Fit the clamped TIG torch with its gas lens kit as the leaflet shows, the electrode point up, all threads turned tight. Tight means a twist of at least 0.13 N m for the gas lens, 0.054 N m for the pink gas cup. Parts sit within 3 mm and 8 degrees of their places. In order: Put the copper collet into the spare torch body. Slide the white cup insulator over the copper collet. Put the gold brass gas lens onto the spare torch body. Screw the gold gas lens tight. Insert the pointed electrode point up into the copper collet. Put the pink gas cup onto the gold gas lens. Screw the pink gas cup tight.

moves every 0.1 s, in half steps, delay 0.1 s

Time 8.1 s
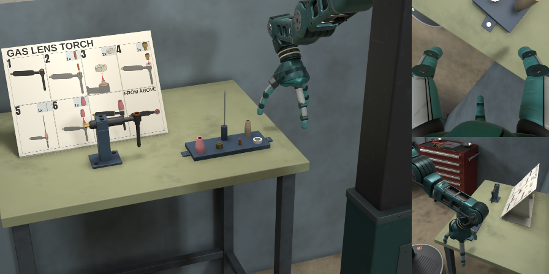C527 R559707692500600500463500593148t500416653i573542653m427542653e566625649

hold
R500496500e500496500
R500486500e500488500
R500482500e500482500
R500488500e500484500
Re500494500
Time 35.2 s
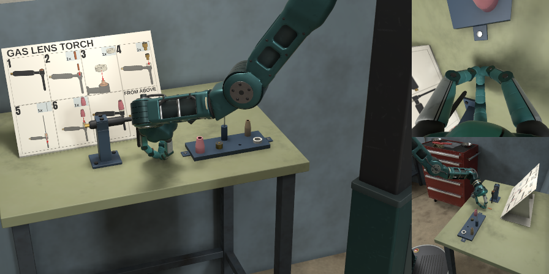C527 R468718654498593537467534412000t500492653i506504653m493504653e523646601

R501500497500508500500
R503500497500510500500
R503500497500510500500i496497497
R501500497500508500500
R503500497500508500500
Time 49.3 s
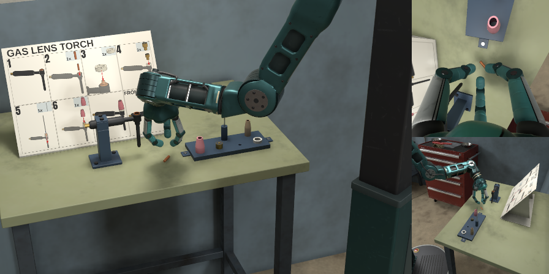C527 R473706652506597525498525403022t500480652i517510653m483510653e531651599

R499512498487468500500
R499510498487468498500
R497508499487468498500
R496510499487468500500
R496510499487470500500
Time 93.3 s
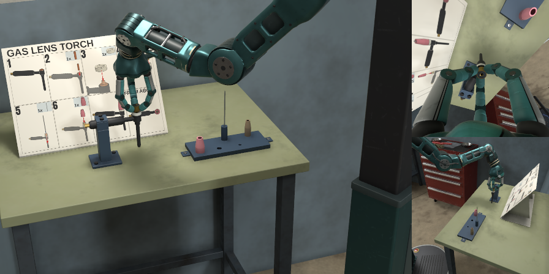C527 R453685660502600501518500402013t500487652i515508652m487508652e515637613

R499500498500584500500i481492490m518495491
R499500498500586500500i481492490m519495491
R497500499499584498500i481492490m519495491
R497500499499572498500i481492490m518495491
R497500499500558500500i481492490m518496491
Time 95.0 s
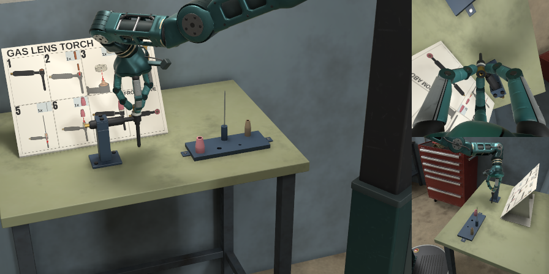C527 R453685660502600498433500426018t500484653i516509653m485508652e499616620

R502500499491424505500t500494499
R503500501489412506500t500495500i502501500m497502500
R503500501491408503500t500498500
R501500502490406501500i499500500
R499500503489406500500
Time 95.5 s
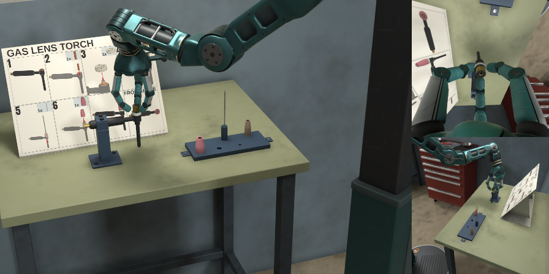C527 R453685660502600491498491400028t500478652i520511653m481511652e510632617

R498498501489410500500
R498500501490420497500
R500500500493434498500
R500500500497462499500
R500500500500488500500
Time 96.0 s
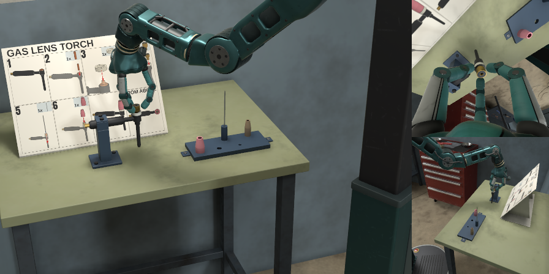C527 R453685660512598487568482429027t500478652i519511653m481511652e514633620

hold
hold
hold
R503500501t500505500i495497500m504498500
hold
Rt500505500i495497500m504498500
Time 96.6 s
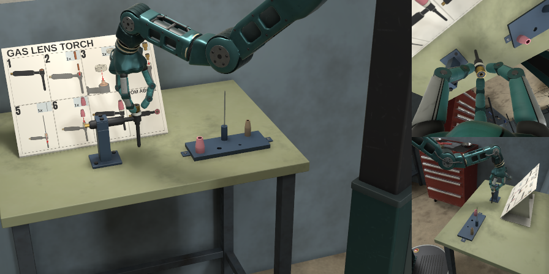C527 R453685660513598488572482433023t500480652i517510653m482510653e514633621

R500500500499502498500t500505500i495497500m504497500
Rt500505500i495497500m505497500
R500500500500502500500t500502499i496498498m503498498
R500500500500504500500t500506497i490494494m509495495
R500500500500510500500t500511494i484491490m515491491
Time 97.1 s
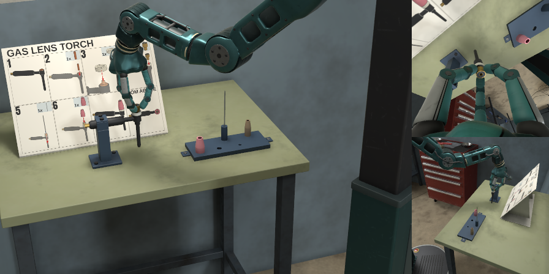C527 R453685660513598487571482432016t500484653i514508654m485509653e514633621

R500500500500524500500t500512493i483490489m517490490
R500500500500542500500
R500498500500568500500t500511494
R502498499500592500500
R502498499500602500500
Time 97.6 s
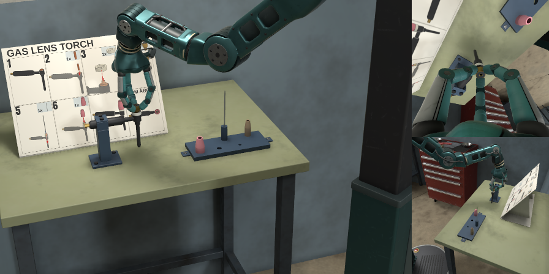C527 R454685660507598483536482409014t500485651i513507652m486508652e513632620

R502498499500602500500
R500498500500602500500
R500498500500602500500
R499498498500602500500
R499498498499604498500
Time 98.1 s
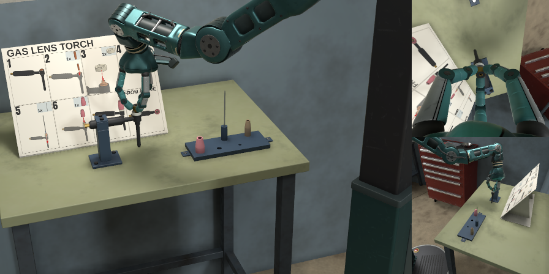C527 R454685660489598485446481418014t500485651i513507652m486508652e508627621

R499498498499604498500
R499498498500602500500
R497500499500602500500
R496500501497586499500
R497500503497546499500
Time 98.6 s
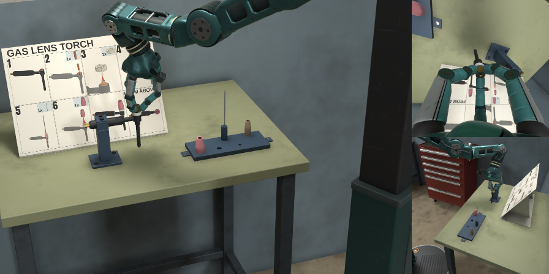C527 R454685660482598501402482497014t500485651i513507652m487508652e504619625

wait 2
Rm514492491
Rt500510495i485491491m513492492
Rt500505498i493496497m506496497
Rt500499500i500500501m500500501
R497500503499492503500t500499500i501500500m499501500
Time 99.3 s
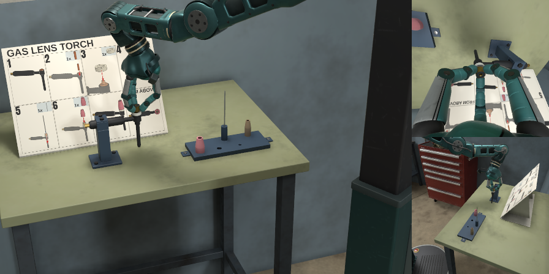C527 R454685660483599502402483510015t500484652i513508653m486508652e502615627

R497502503499484503500t500498500i501501500m498501500
R497502503500468500500i502501499
R497500503500448500500t500497500i503502499m497502500
R499500503501428502500t500497499
R499500503501410502500
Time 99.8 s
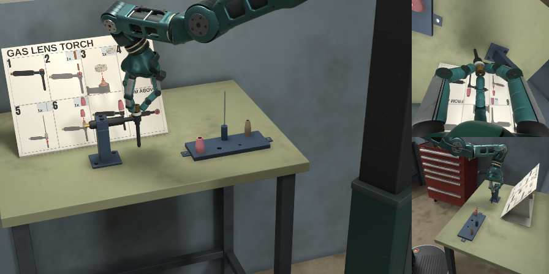C527 R453685660482598496404482479022t500480652i517510652m484509652e503617626

R498500501500402500500i502501500m498501500
R498500501499400498500t500501500
R500500500500398500500t500501501
R498500501500398500500t500500501
R498500501500400500500
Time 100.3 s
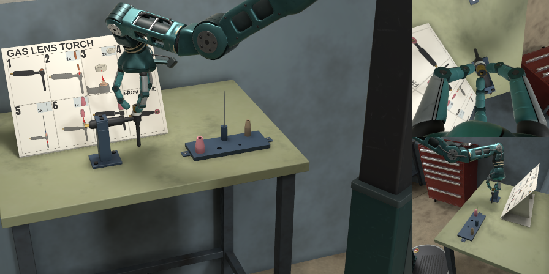C527 R453685660492598483460481410026t500479652i519511652m482511652e507625622

R498500501498400501500
R500500500500400500500
R498500501500400500500t500499500
R500500500500410500500
R500498500500426500500
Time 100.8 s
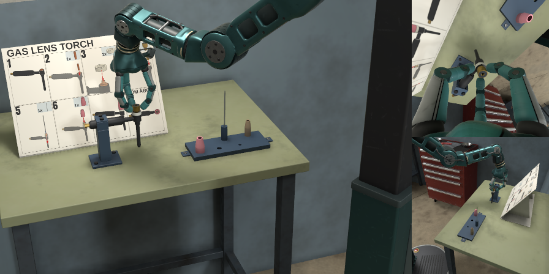C527 R453685661510598484549481415027t500478652i519511652m481511652e512631621

R500500500500452500500
hold
hold
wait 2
R500500500
R495500504 B497500500
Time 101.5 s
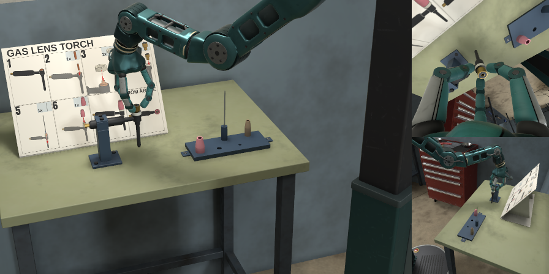C527 R453685661514598487571481432027t500478652i519511652m481511652e513632621

R490500508 B494500500
R491498510 B492500500
R494496506 B493500499
R497498503
R498500505
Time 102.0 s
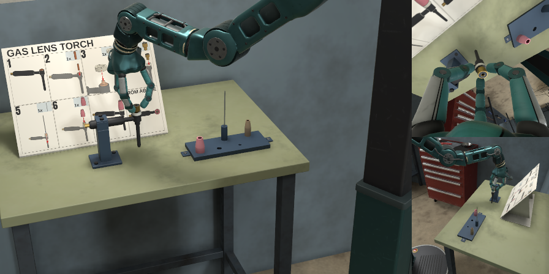C527 R453685660514598487571481432027t500478652i519511652m481511652e513629621

R497502503
hold
hold
R501498497500498500500
hold
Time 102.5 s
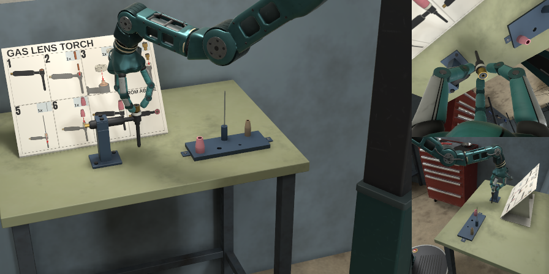C527 R453685661514598487571481432027t500478652i519511652m481511652e513629621

R500500500
hold
hold
R501500497501502502500i499500500
R505500496t500504500i496498500m504498500
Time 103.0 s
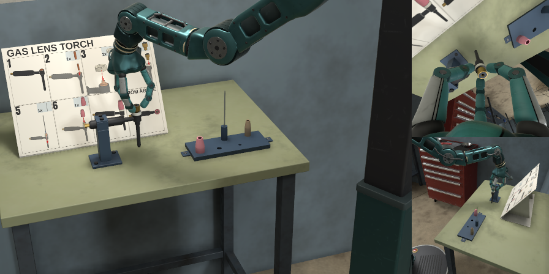C527 R453685661514598487572481433027t500478652i519511652m481511652e513629621

R505500496500502500500
R502500499500502500500t500504500i496498500
Rt500504500i496497500m504498500
R500500500500502500500t500504500i496497500m504498500
R500500500500504500500t500504500i500500499m499500500
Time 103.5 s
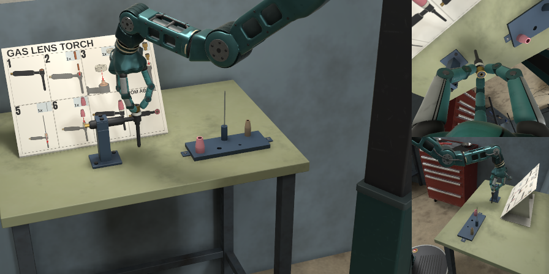C527 R453685660513598487571482432019t500483652i516509653m485509652e514630620

R500502500500510500500t500500501i498499499m501499499
R500502500500524500500t500504498i492495496m508495496
R500500500500542500500t500509495i485492492m515492492
R502500499500568500500t500511494i484491492m515491492
R502500499500590500500t500510495
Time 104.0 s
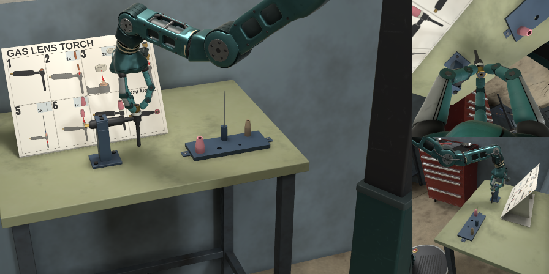C527 R453685660510598485556482419015t500485652i514508652m486508652e513630620

R500500500500600500500t500510495i484491492m515492492
R500500500500602500500t500511494i483490490m516491491
R501500497500602500500
R499500498499604498500
R499500498499604498500
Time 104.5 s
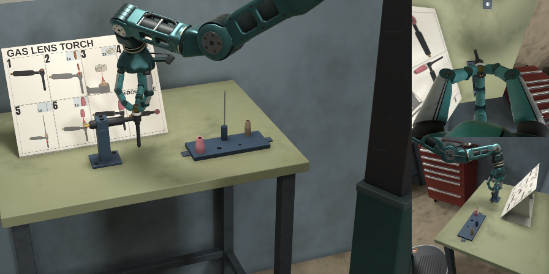C527 R454685660494598483470482406014t500486652i514508652m487508652e509625621

R499498498500602500500
R497498499501602502500
R497500497499602503500
R497500497499602503500
R497500497499602504500
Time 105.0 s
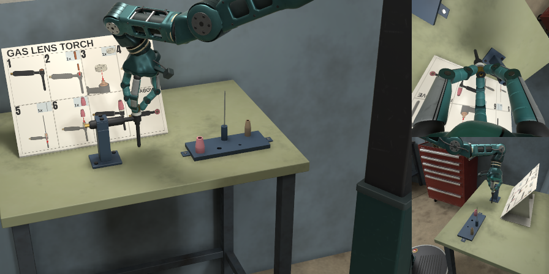C527 R454685660482598496406481472014t500485652i513508652m487508652e504614624

R496498499499604504500
R496500499498604505500
R496500499497602503500
R494498500495602504500
R492500501494602502500
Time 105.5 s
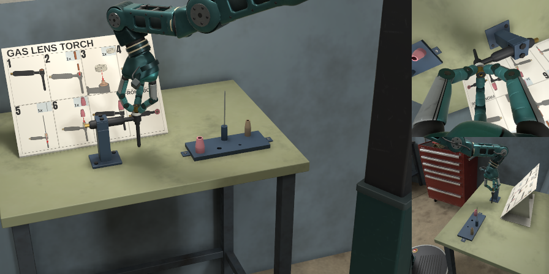C527 R454685659484598514424479561014t500485651i513508652m487508652e504611628

R492500503496604501500
R492498503498604501500
R492500503498602501500
R493500505499602503500
R495500504499604503500t500512494i485490491
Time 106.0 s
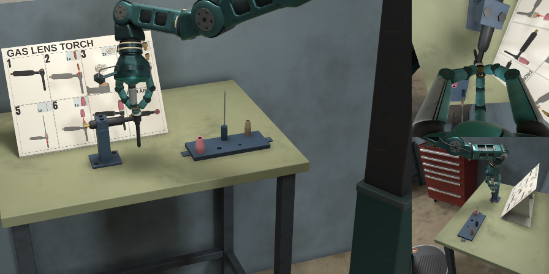C527 R454685659502598519507481598013t500485651i513508652m487508652e507615629

R496500506499604503500
R496500506501604502500
R498500505503602501500
R498500505503602501500
R498500505501602502500
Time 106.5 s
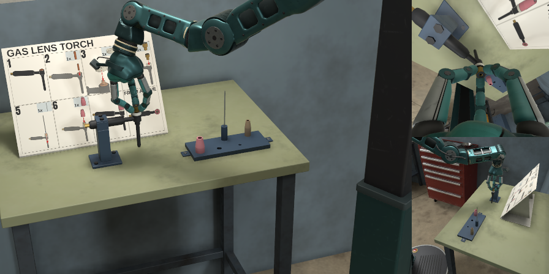C527 R453685660517598509585481549013t500485651i513508652m486508652e513625625

R499500504501600502500
R499500504501586502500
R499500503503568501500
R499500503502538499500
R498500501500512500500
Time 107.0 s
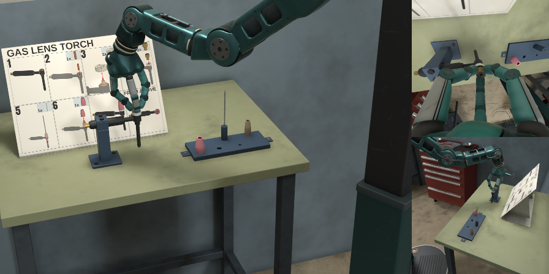C527 R453685660517598494593482469013t500486651i513508652m486508652e515630622

hold
hold
Rt500506498i492495496m508495496
R498500501500496500500t500499500i499500500m501500500
R498500501500490500500i501500500m499500500
R500500500499480498500t500498500i501501500m499501500
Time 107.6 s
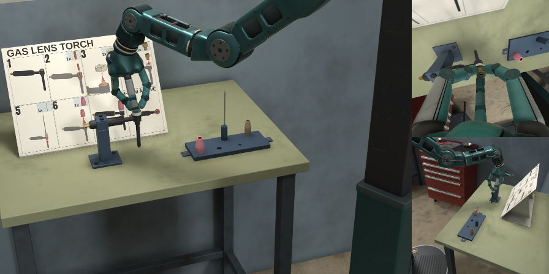C527 R453685660517598494591482464015t500486652i514508653m485508653e515630621

R499500498499462498500t500498499i501501499m499501499
R499502498500442500500t500497499i502501499m499501499
R501502497500422500500t500497500i503502500m497502499
R503500497498406501500
R501498497498400501500t500498501m498501500
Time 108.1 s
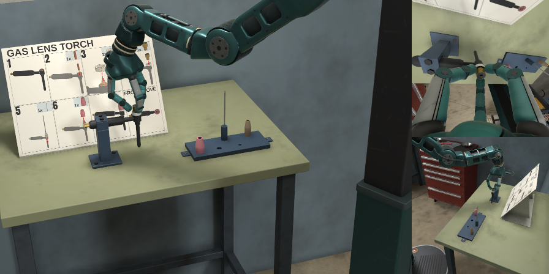C527 R453686660518598502598482506022t500482651i517510652m483510652e514629623

R500500500500400500500t500498501
R501500497500400500500t500498501i501501500
R501500497500400500500t500498501
R500500500500400500500
R502500499500400500500
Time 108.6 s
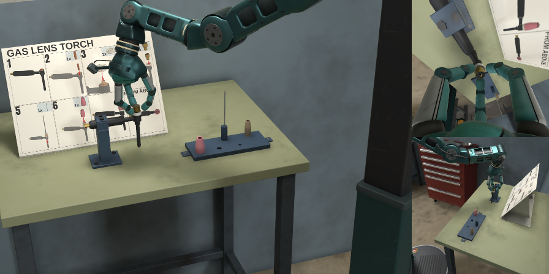C527 R453686660509598516552481583026t500479652i519511653m481511652e511622627

R502498499500400500500
R502498499503400501500
R502498499503400501500
R504500499503400501500
R503498501503400501500
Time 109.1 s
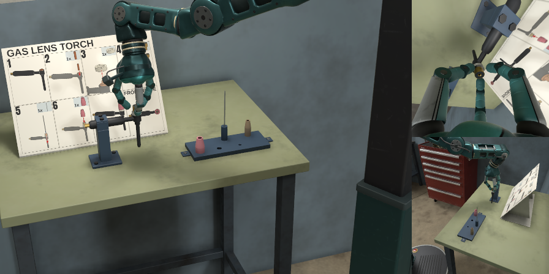C527 R453686660491598518463480591027t500478653i519511653m481511652e505613629

R503502501504398499500
R500500500504398499500
R500500500501400497500
R501500502501400496500
R499498503501400496500
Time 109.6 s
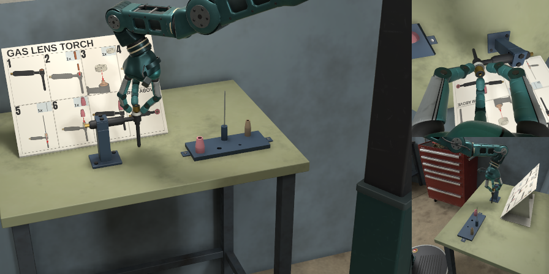C527 R454686660479598505405479521027t500478653i519511653m481511652e504612627

R498500501501400496500
R498500501499400498500
R498500501499400498500
R498500501502400499500
R498500501500400500500
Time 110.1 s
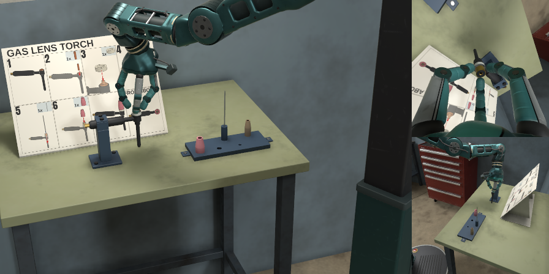C527 R453685660486598487427481434027t500478653i519511653m481511652e505618623

R500502500500400500500
R498500501500400500500
R497500499500400500500
R498500501500400500500
R500502500500402500500
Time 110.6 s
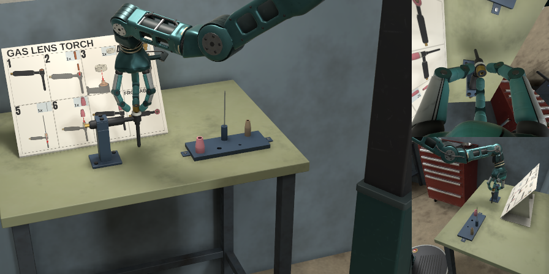C527 R453685660502598481511481402027t500478653i519511653m481511652e510627620

R500500500501416502500
R500500500501434502500
R500500500500462500500
R500500500500486500500
hold
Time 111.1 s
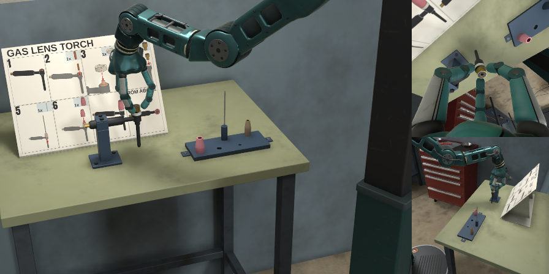C527 R453685660513598487570482431027t500478653i519511653m481511652e514630620

hold
R504500499t500503500i497498500m502499500
R506500498500502500500t500505500i495497500m504498500
Rt500505500
Rt500505500i495497500m504498500
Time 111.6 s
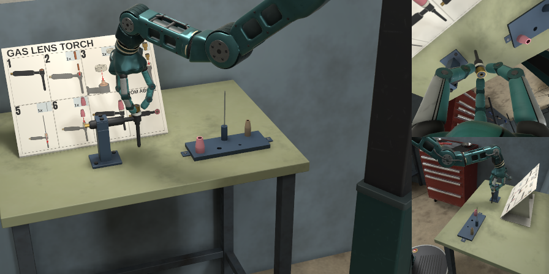C527 R453685660513598488571482432023t500481653i517510653m482510652e514630620

Rt500501500i495497500m504498500
R500500500500502500500i499500499m504498500
R499500498500506500500t500505498i495497497m504498498
R500500500500510500500t500510495i489494493m510494494
R500500500500524500500t500511495i487492493m511494494
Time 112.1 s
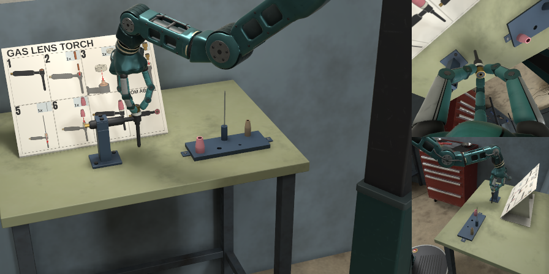C527 R454685660513598487569482430017t500483653i514508653m485508653e514631620

R500500500500542500500m510494494
R502498499500568500500i488493494
R502498499500590500500
R502500499499600498500i488493493m511494494
R502498499500602500500t500511495i486492492m512493493
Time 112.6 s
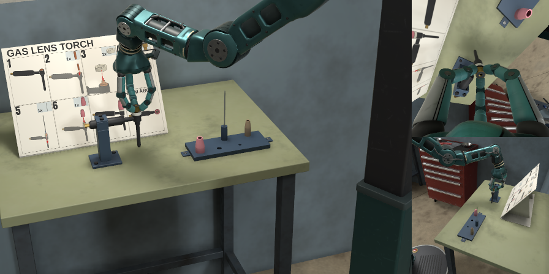C527 R454686660505598483526482405014t500485652i513508652m486508652e512629619

R502498499500602500500t500513494i485491491m514492492
R502498499500602500500i484490490m515491491
R501498497500602500500
R499498498500602500500
R499498498500602500500
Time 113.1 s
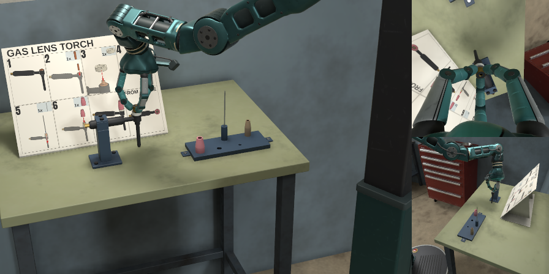C527 R454686660488598486437482425014t500485652i513507652m486508652e507621622

R499498498501602502500
R499498498499602504500
R499498498499604504500
R499498498499604504500
R497498499498602505500
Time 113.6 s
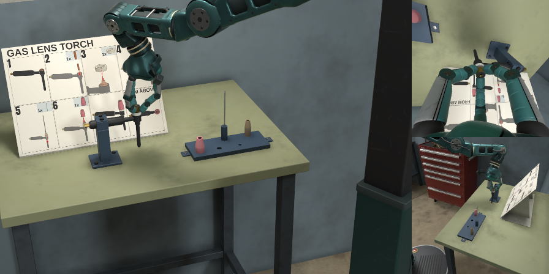C527 R454686660480598503402480509014t500485652i513507652m486508652e503613626

R497500499497602503500
R498500501496602501500
R496498501497602499500
R496498501497602499500
R496500501498602501500
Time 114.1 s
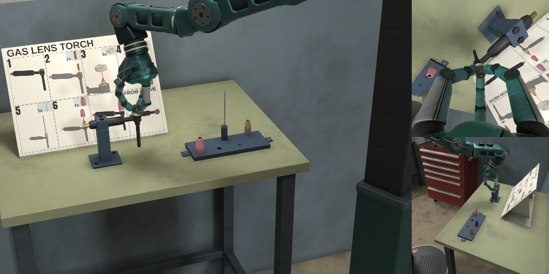C527 R454686659490598517453480586014t500485652i513507652m486508652e505611629

R498500501498602501500
R499498503500602500500
R499500503500602500500
R499500503500602500500
R499498503500602500500i485490491
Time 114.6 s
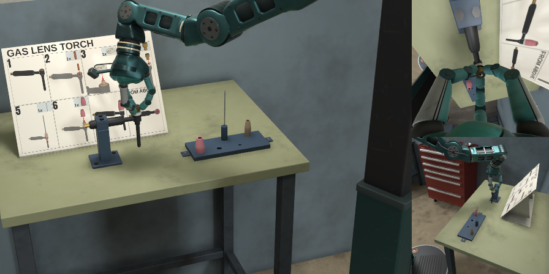C527 R453686660508598517544482588014t500485652i513507652m486508652e510621627

R499500503500604500500
R501500502500602500500
R501500502502602499500
R501500502502600499500
R501498502500586500500
